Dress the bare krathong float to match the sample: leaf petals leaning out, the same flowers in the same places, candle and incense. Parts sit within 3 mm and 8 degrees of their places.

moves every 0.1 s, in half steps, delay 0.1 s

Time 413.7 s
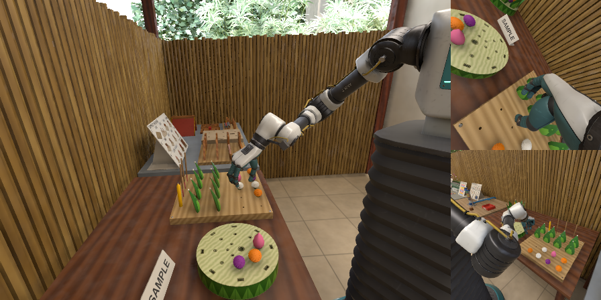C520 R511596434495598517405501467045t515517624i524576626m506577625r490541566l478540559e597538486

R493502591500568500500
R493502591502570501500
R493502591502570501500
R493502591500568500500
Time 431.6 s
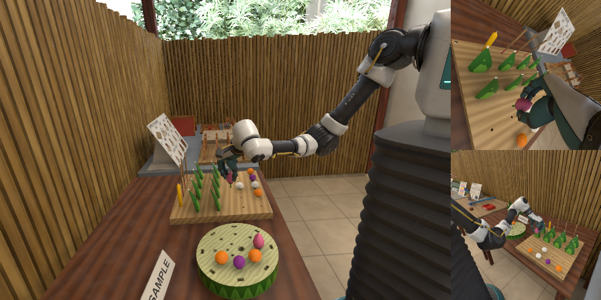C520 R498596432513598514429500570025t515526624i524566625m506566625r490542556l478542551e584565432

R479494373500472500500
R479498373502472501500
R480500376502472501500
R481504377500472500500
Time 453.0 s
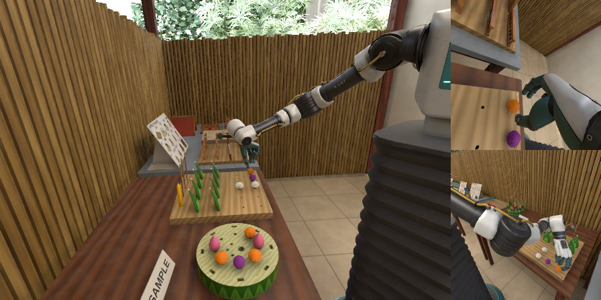C520 R525609501516598492545501589044t515517625i523576625m507576625r490541566l479539559e585538480

R503512500503500500500
R503522500
R504530498
R502530497
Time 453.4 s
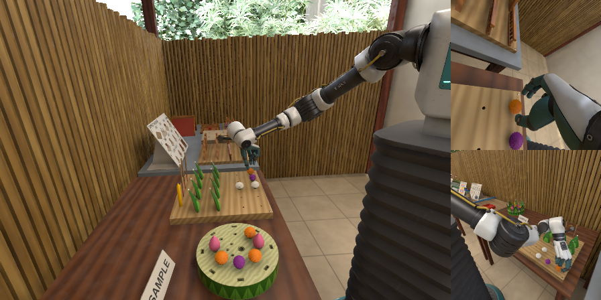C520 R525613501516598492545499589044t515517625i523576625m507576625r490541566l479539559e584543476

R502524497t500506500i500495500m500495500
R502516497
R501506498i500495500m500495500
R501500498t500505500i500495500m500495500
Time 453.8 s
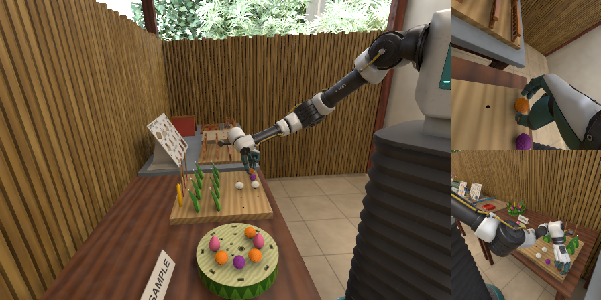C520 R525619501516598492545499589035t515522625i523572625m507572625r490541566l479539559e584546472

Rt500505500i500495500m500495500
Rt500505500i500495500m500495500
Rt500502500i500499500m500499500
Rt500506498i500498499m500498499
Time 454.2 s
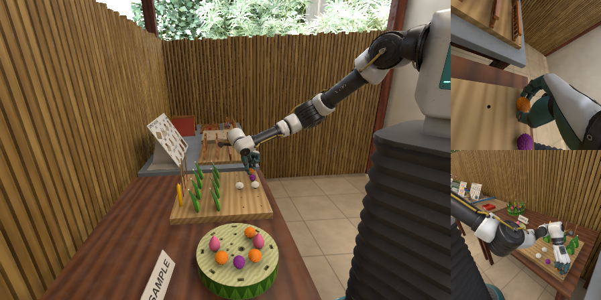C520 R525619501516598493545499589030t515524625i524568626m507568626r490541566l479539559e584546472

Rt501511497i500497499m499496498r500500497l500500498
R501494498t501514497i499495499m499494498
R501488498t501512497r500500497l501500497
R501478498i499494499r500500497
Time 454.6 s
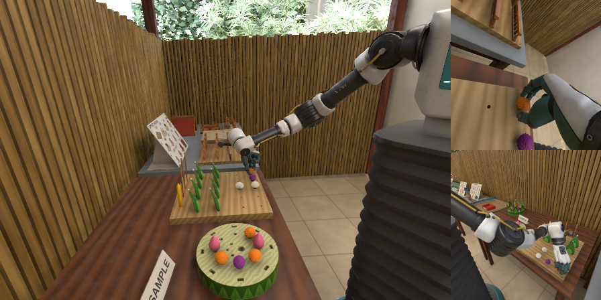C520 R525619501516598493545499589028t515526624i524568625m506569625r490541563l479539557e584546473

R502468497r500500497l501501498
R501458496t501509498i500495499l500500498
R496448492t500508499i500496499m500495499r500500497l500500498
R487448477500494500500l500500498
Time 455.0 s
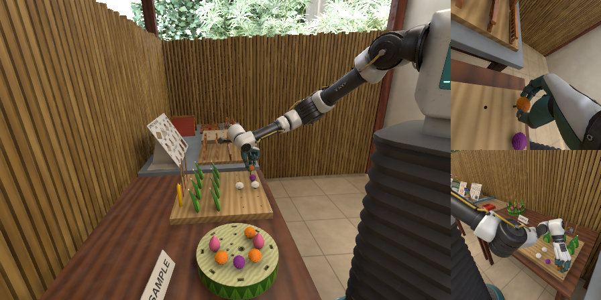C520 R525612501516599493545499589028t515526624i524568626m506569625r490540561l479540555e584540478

R473454456500484500500r500501497l500501498
R458464433498476499500t501509498l500501498
R446476410500468497500
R438484394501462498500t501510498i499496499m500495498r499501499l500501499
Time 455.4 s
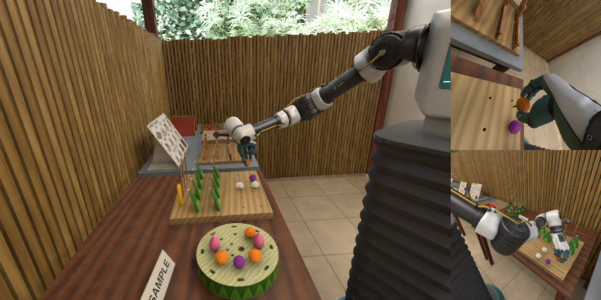C520 R517604491517598495533500594028t515525625i524568625m506569626r490541558l479541552e581544472

R437490386501460498500t501511498i499495499m500494498l500501499
R442492382501458498500t501512497r500501499
R447494378500458500500i499494499r500501499
R452494375502458501500
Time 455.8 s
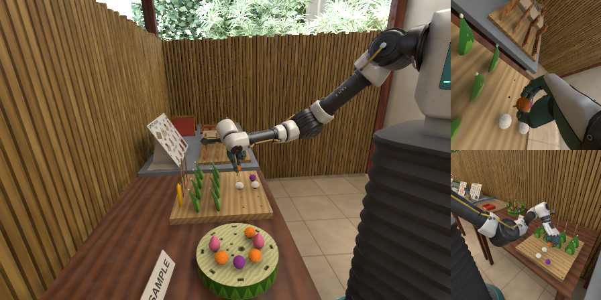C520 R504602467519598500503499600028t515526625i524568625m506568626r490542557l478542551e575555448

R460494375502458501500
R464492374502456501500
R470492376500458500500
R476492370500458500500
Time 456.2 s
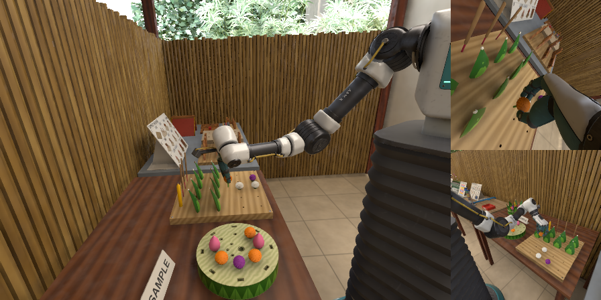C520 R495601441518598507472498596028t515526624i523568626m506568626r490543556l478542551e573559427

R482494370502458501500t501510498
R488494372502460501500t500509498i500495499m500495498
R495492372500460500500t501510498m500494498
R500492379500460500500t501509498m500495498
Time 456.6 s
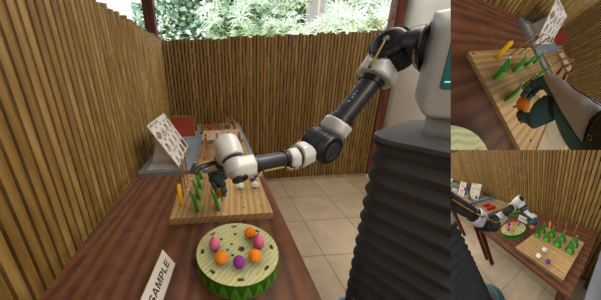C520 R490600413515598513444498583028t515525624i524568626m506568626r490543556l478542551e575559408

R502494386500464500500t501508498i499496498
R506500401500470500500t500509498i499496499
R508510421499476502500t500509498
R508520443499482502500
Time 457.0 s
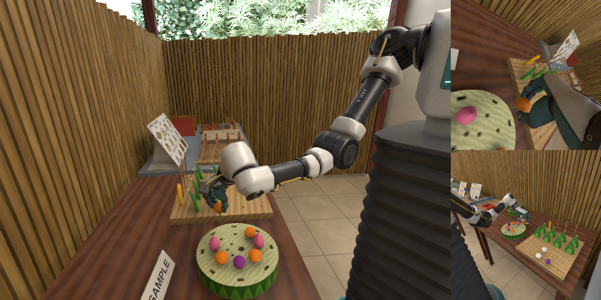C520 R490600390512598517426498567028t515525624i524568625m506568625r490543556l478542551e578558395

R507526465500488500500
R505524481
R503518492499498502500
R502510497
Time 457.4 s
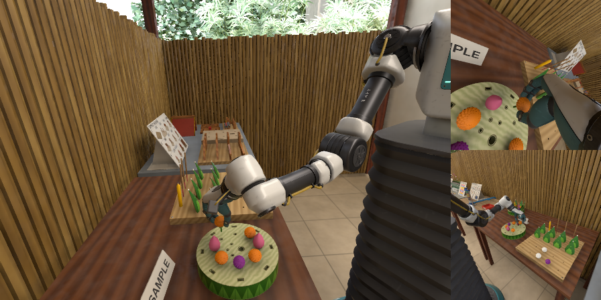C520 R491606383511598518421497561028t515525624i524568625m506568625r490543556l478542551e579557393

hold
hold
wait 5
R503498500
R502502497
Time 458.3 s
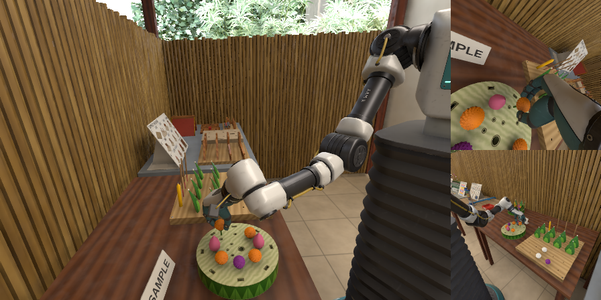C520 R491607383510598518421497561028t515525624i524568625m506568625r490543556l478542551e580557393

R502504494
R502502494
R502502497
R502502497t502509499m500496499
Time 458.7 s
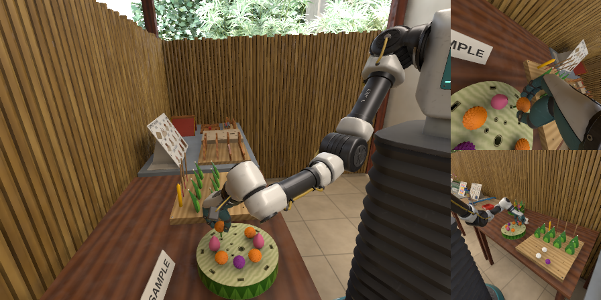C520 R491608382510598518421497561028t515525624i524568625m506568625r490543556l478542551e579557392

R501502498
R503502500
R503502500
R503502500
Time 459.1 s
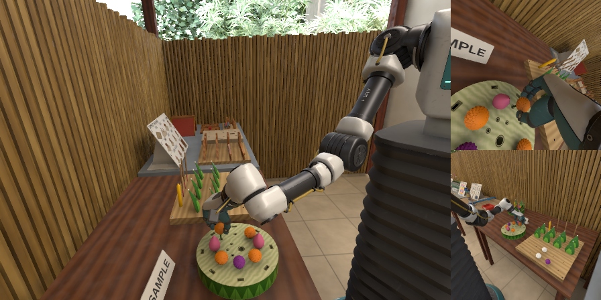C520 R491610382510598518421497561028t516525625i524568625m506568625r490543556l478542551e579557392

R503502500
R503502500
R503504500t500508498
R501506498
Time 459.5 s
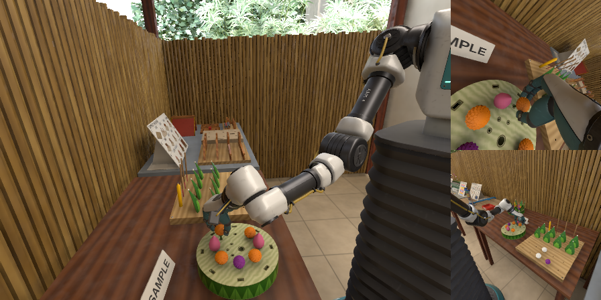C520 R491611382510598518421497561028t516525625i524568625m506568625r490543556l478542551e579557392

R501506498
R504506498
R504506498
R503506500
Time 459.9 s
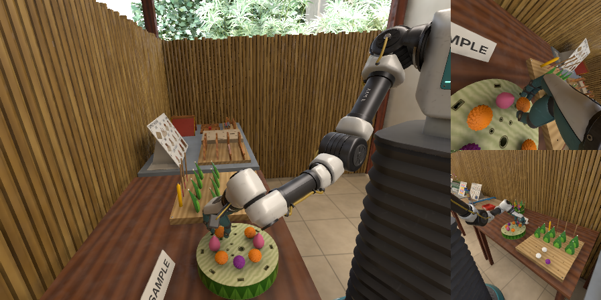C520 R491613382510598518421497561028t515525625i524568625m506568625r490543556l478542551e579557392

R503504500
hold
R503498500
hold
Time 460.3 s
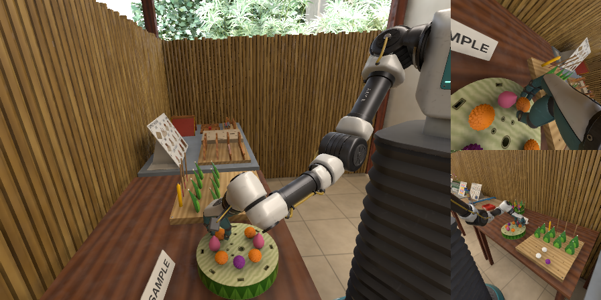C520 R491614382510598518421497561028t515525625i524568625m506568625r490543556l478542551e579556392

hold
Rt500506499i499497499m500497499
Rt500502500i500499500m500499500
Rt500499500i500501500m500501500
Rt500497500i500504500m500504500
Rt500495500i500506500m500506500
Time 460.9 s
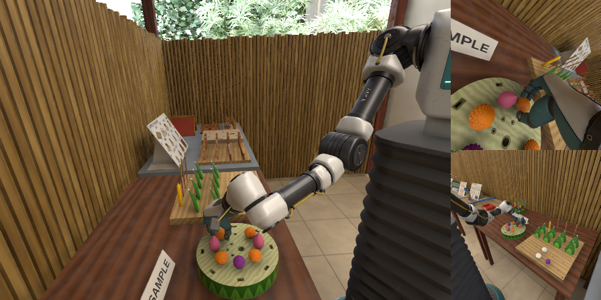C520 R491614382510598518421497561031t515523625i524569626m506569626r490543556l478542551e579556392

Rt500492500i500508500m500508500r500499504l500500503
Rt500495500i500505500m500505500l500499504
Rm500502500r500497504l501498506
Rr500499505
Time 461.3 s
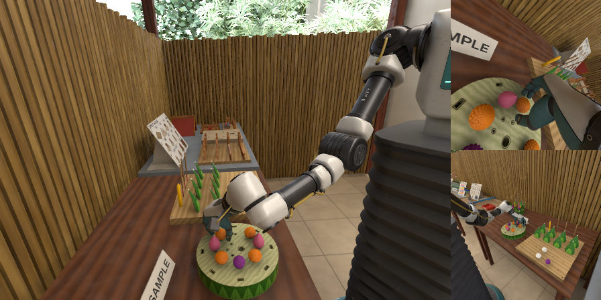C520 R491615382510598518421497561045t515517625i523576626m506577626r490542560l478541554e579556392

Rr500499505l500500502
Rr500501503l500500502
Rr500500502
R503494500l501499502
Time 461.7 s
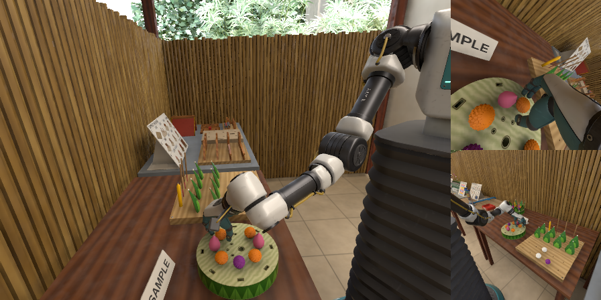C520 R491615382510598518421497561045t515517625i523576625m506577626r490541565l478540558e579556392

R503490500r500500501
R503484500r500500501
R503474500
R503464500
